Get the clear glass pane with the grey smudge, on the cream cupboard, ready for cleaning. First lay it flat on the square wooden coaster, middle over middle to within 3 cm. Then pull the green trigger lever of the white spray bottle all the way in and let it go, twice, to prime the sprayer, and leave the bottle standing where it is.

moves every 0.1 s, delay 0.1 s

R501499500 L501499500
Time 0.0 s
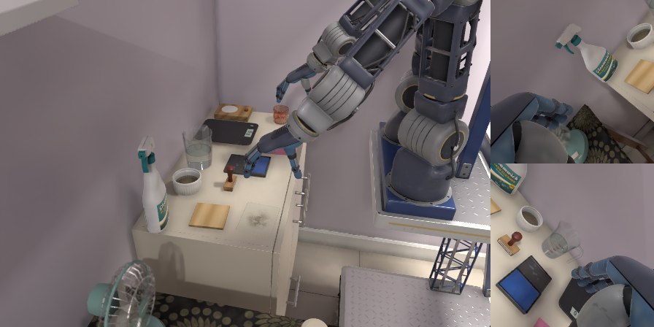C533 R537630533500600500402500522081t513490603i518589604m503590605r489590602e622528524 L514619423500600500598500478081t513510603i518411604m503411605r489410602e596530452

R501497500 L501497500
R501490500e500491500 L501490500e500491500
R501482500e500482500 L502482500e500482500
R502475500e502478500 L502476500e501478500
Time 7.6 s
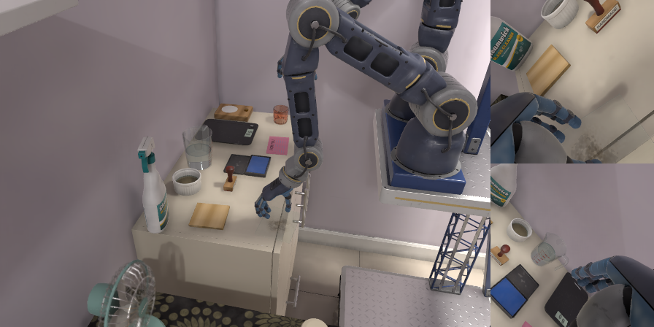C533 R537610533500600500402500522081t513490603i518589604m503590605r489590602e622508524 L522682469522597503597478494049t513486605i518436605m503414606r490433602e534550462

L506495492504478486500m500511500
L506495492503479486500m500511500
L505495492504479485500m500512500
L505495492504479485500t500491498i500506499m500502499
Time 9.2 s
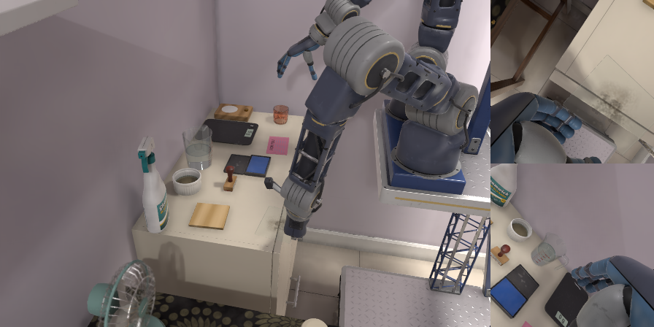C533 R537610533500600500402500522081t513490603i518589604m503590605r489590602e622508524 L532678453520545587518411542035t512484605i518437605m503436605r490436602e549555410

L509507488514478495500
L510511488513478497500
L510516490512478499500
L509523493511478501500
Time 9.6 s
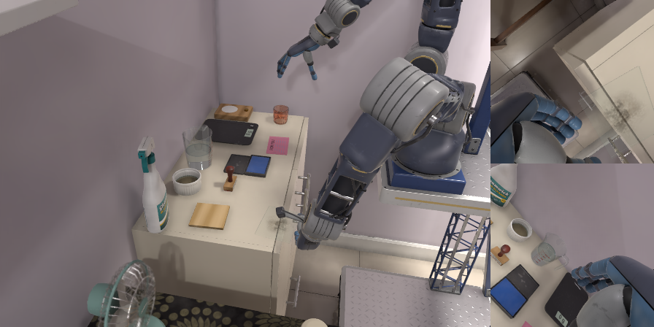C533 R537610533500600500402500522081t513490603i518589604m503590605r489590602e622508524 L535680448491526596500403526035t512484605i518437605m503436605r490436602e562567391

L506528496510478502500
L505526499509480502500
L503520500507484502500
L502511500503491502500
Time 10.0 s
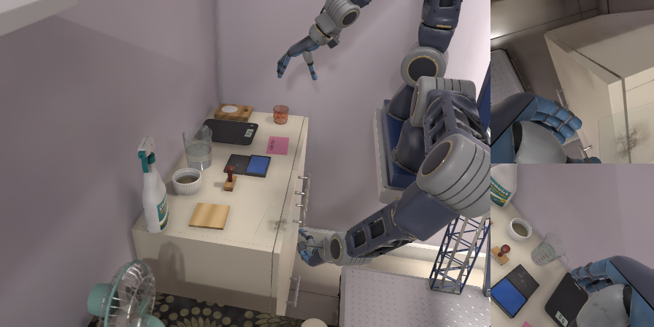C533 R537610533500600500402500522081t513490603i518589604m503590605r489590602e622508524 L536691446460510591496400509035t512484605i518437605m503436605r490436602e584591374

hold
L501499501500500500500
hold
L500499501
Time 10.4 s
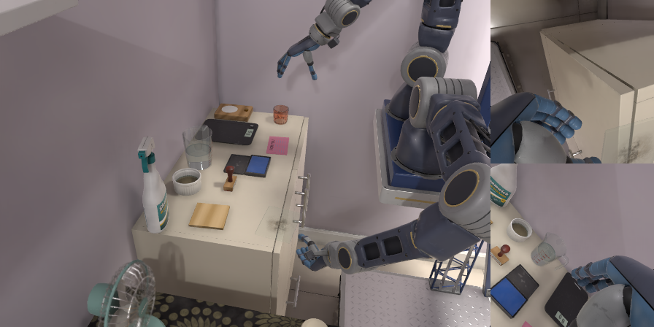C533 R537610533500600500402500522081t513490603i518589604m503590605r489590602e622508524 L536694446452507588497400506035t512484605i518437605m503436605r490436602e591599372

L496499505
L491499510
L488499514500499500500
L487499515
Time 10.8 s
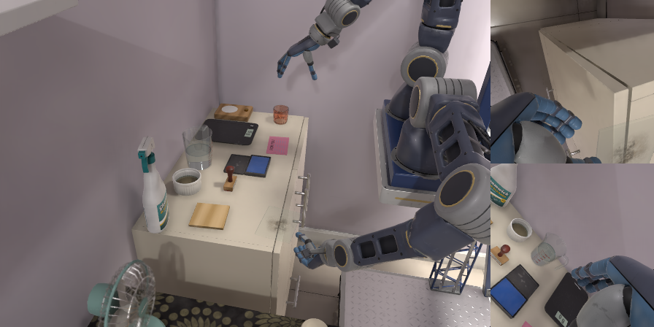C533 R537610533500600500402500522081t513490603i518589604m503590605r489590602e622508524 L534694448452507588497400506035t512484605i518437605m503436605r490436602e590600373

L489499514500499500500
L491499511
L495499506
hold
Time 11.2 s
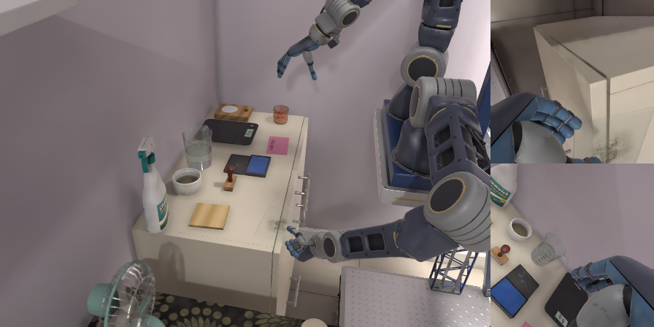C533 R537610533500600500402500522081t513490603i518589604m503590605r489590602e622508524 L529694454451507587496400506035t512484605i518437605m503436605r490436602e587604373

hold
hold
Lt500495500i500505500m500505500r500505500
hold
Lt500495500i500505500m500505500r500505500
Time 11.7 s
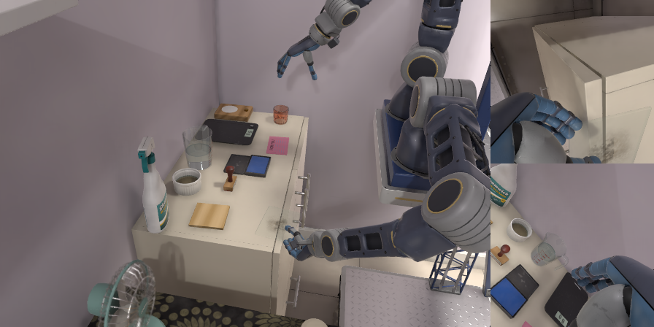C533 R537610533500600500402500522081t513490603i518589604m503590605r489590602e622508524 L528694454451507587496400506031t513482605i518440605m503439605r490439602e587605373

Lt500495500i500505500m500505500r500505500
Lt500495500i500505500m500504500r500505500
Lt500495500i500505500m500505500r500505500
Lt500496500i500505500m500505500r500506500
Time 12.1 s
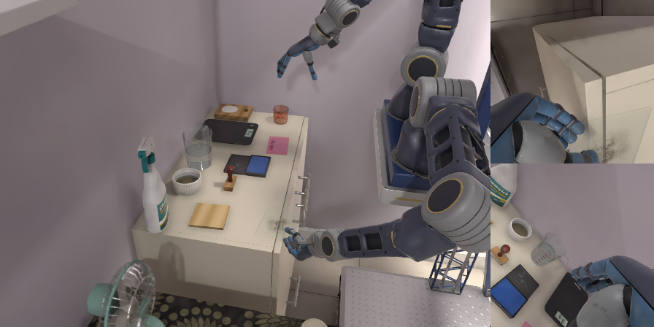C533 R537610533500600500402500522081t513490603i518589604m503590605r489590602e622508524 L528694454451507587496400506019t513476605i518446605m503445605r490445602e587605373

Lt500495500i500505500m500505500r500506500
Lt500495500i500506500m500505500r500506500
Lt500495500i500506500m500505500r500506500
Lt500495500i500507500m500505500r500506500
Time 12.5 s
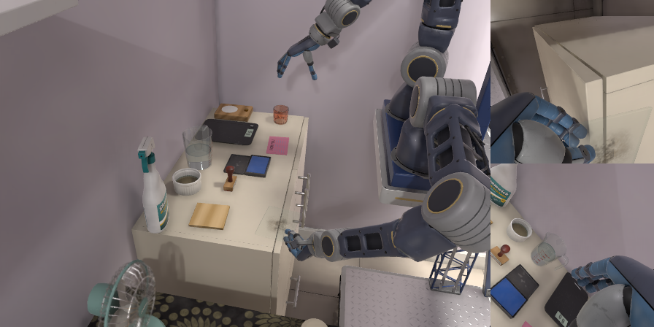C533 R537610533500600500402500522081t513490603i518589604m503590605r489590602e622508524 L528694454451507587496400506007t513471605i517451606m503451605r490452603e587605373

Lt500495500i500507499m500505500r500505500
L500499501500500500500t500495500m500505500r500502499
Lt501484494i499511496m501504498r500503498
Lt504469483i499518491m501507495r501505498
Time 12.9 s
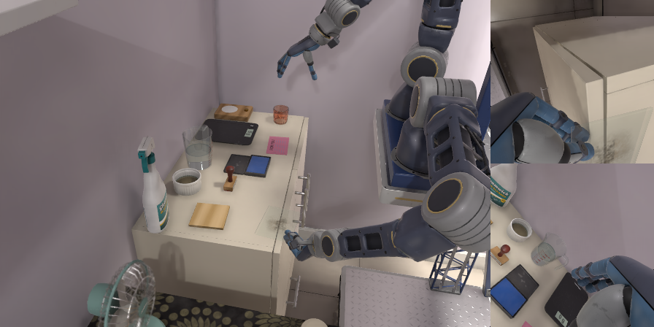C533 R537610533500600500402500522081t513490603i518589604m503590605r489590602e622508524 L528694454451507587496400506001t513468606i517455606m503455606r489457602e586605373

Lt505465477i498522488m501510493r501504498
Lt504472484i499519491m500509495
Lt504470481i499521489m501510494r501505498
L500497500t505465477i498524487m501511494r501505498
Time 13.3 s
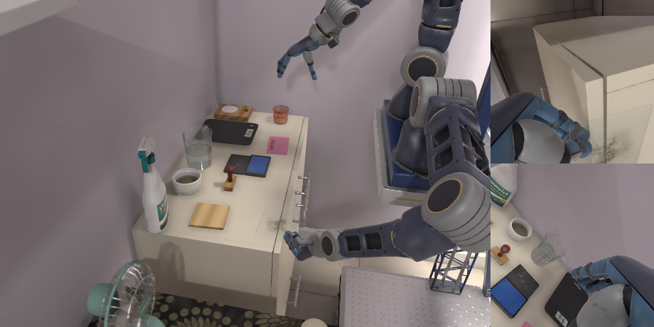C533 R537610533500600500402500522081t513490603i518589604m503590605r489590602e622508524 L528694454451507587496400506000t513466604i518455606m503455605r490457602e586605374

L500491500500499500500t506464475i498525485m501512493
L500483501500497500500
L500476501500496500500t505466478i498524487m501510494
L498472502500495500500t502473485i498521490m502507496r500501500
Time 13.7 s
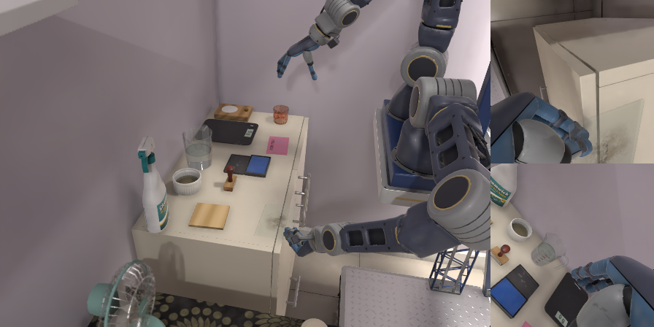C533 R537610533500600500402500522081t513490603i518589604m503590605r489590602e622508524 L528689454449507586496400506000t514465604i517455606m502456604r490460601e588603373

L490475505500492500500t503470483i498522489m502508496
L482481509500489501500t503467479i498525486m501509494r500502499
L477490511501487501500t504464476i497527485m500511494r500503498
L474496512501486500500
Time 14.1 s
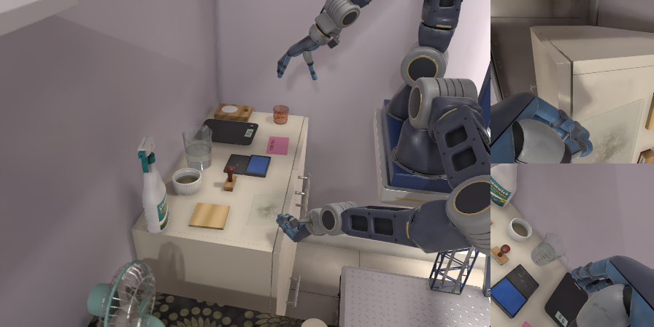C533 R537610533500600500402500522081t513490603i518589604m503590605r489590602e622508524 L522680457438507578495400506000t514465604i518455606m503456604r490460601e595605372

L473498512500485500500r500502499
L473499512500485500500e496550514
L473499512500485500500e485538515
L473499513500485501500e476528516
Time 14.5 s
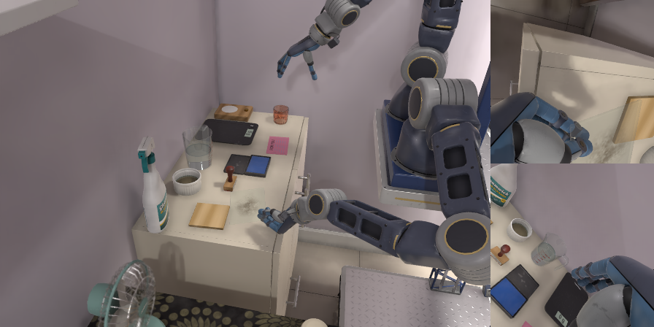C533 R537610533500600500402500522081t513490603i518589604m503590605r489590602e622508524 L509680461422508563493400504000t514465604i518455606m501457604r489461600e597627376

L473499513500485501500e470521516
L473500513500485500500e466516517
L475500512500487500500e467513517
L478501510500489501500e470508516
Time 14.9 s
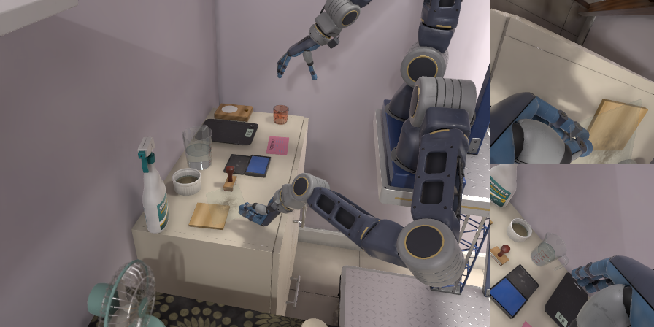C533 R537610533500600500402500522081t513490603i518589604m503590605r489590602e622508524 L496680466410508544493400503000t514465604i518455606m501457604r489461600e584637383

L483505508500492501500e475502512
L488508506t503464475i498527484m503510494r501501500e480496508
L494506503e489497504
Le496499501
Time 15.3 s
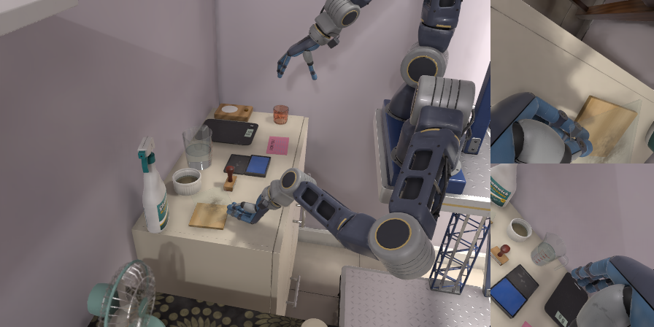C533 R537610533500600500402500522081t513490603i518589604m503590605r489590602e622508524 L489683469407507535493400503000t514466604i517455606m501457604r490460601e573638388

L501499500
hold
L501499500500500500500
L502501500499500497500e492490500
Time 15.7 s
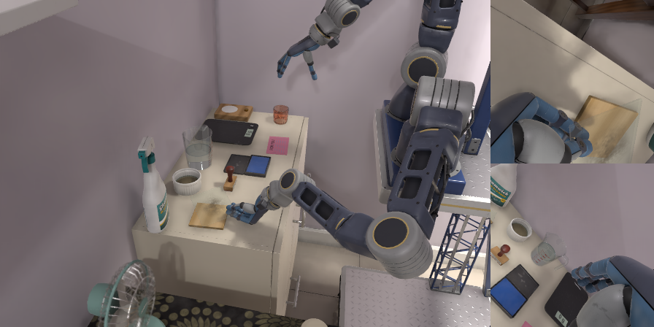C533 R537610533500600500402500522081t513490603i518589604m503590605r489590602e623508524 L488683469407507535493400503000t514465604i517455606m501457604r490460601e572637388

L502502499498500494500e485481500
L502503499498500493500e482477500
L502503500497500493500
L502502500497500493500t502464476
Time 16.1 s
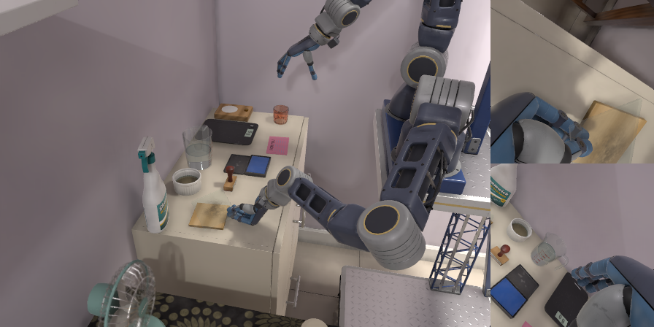C533 R537610533500600500402500522081t513490603i518589604m503590605r489590602e622508524 L489685469408517535484401505000t514465604i517455606m501457604r490460601e567631388

L502502499498500494500
L501501499499500496500
hold
hold
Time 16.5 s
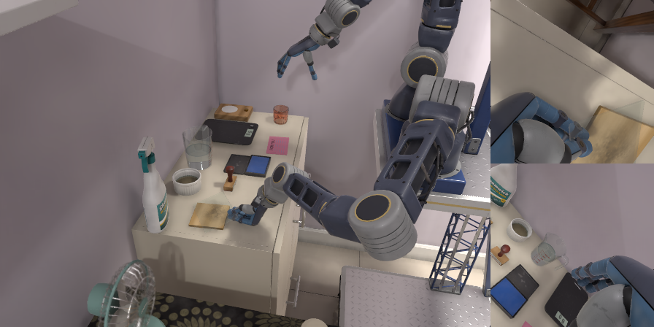C533 R537610533500600500402500522081t513490603i518589604m503590605r489590602e622508524 L489686469409525534477403508000t514465604i517455606m501457604r490460601e562625389

hold
L500499501498500497500t500480491i499515494m502506497r499500500
L499499501497500492500t501500500i500501500m500501500r500501500
L498499501496500490500t500502500i500498500m499498500r500498500
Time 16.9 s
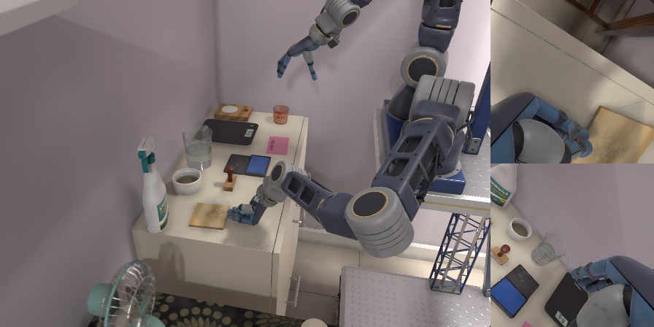C533 R537610533500600500402500522081t513490603i518589604m503590605r489590602e622508524 L489687469410529534473404510000t514466604i518455606m501456605r490460601e560624389

L498499501496500489500t500504499i500495500m499496499r500495500
L498499501496500488500t499509500i500488500m499490500r500486501
L498498501495500488500t499514500i500485498m501487500r500479501
L498498501495500489500t499510501i500491499m502486500r500482500
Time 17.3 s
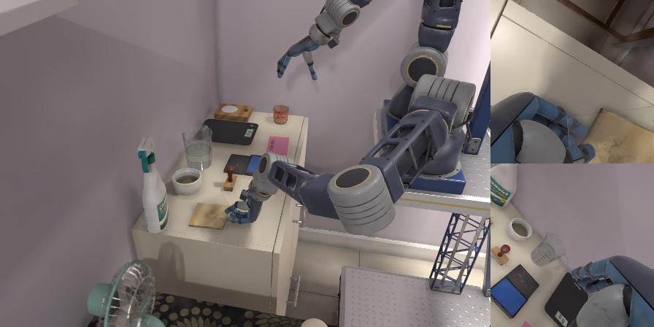C533 R537610533500600500402500522081t513490603i518589604m503590605r489590602e622508524 L488687469417546532457411516014t513473604i518446606m500448605r490452601e552614393

L498499501496500489500i500497499m504490499r500492500
L498500501496500488500t500501500i500501500m504492500
L498501500495500488500r500502501
L501501500495500489500i500502500
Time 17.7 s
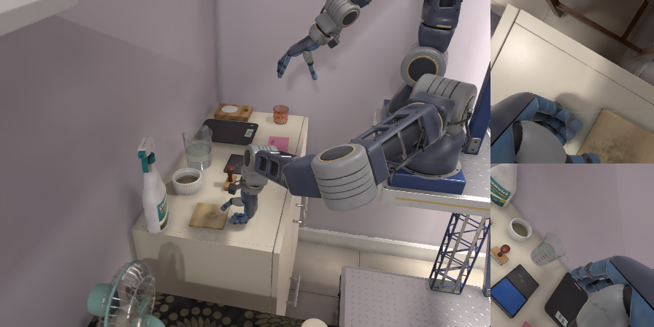C533 R537610533500600500402500522081t513490603i518589604m503590605r489590602e622508524 L487687470426561528442421521028t513480604i518440605m504440603r490440602e544606399

L505501499496500489500m502495502
L508502497496500489500e494498508
L512501495495500489500m500496502e495499506
L518499493496500490500m499497502
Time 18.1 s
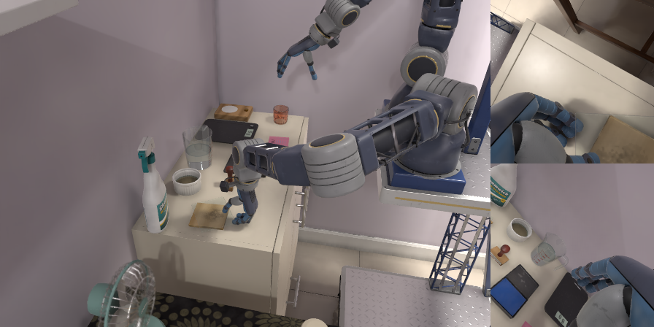C533 R537610533500600500402500522081t513490603i518589604m503590605r489590602e622508524 L489688469438575524430434526028t513480604i518441605m506439605r490441602e540602404

L522494491497500494500
L519485493499500500500m499502500
L513477495501500504500m498504499
L509474497502500505500m499504499e514486485
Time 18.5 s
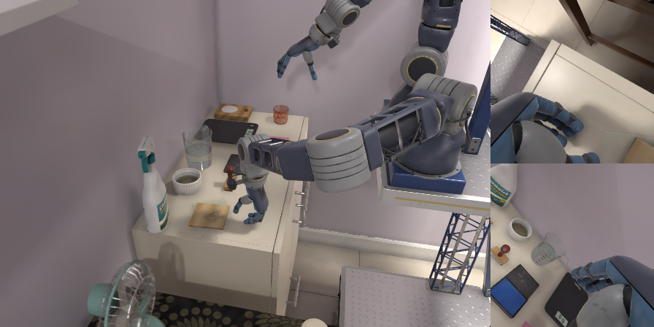C533 R537610533500600500402500522081t513490603i518589604m503590605r489590602e622508524 L497684466442579522426438528028t513480604i518442605m505437606r490441602e541598402

L508476497502500505500m499503499
L506485498502500503500
Lm500501500
hold
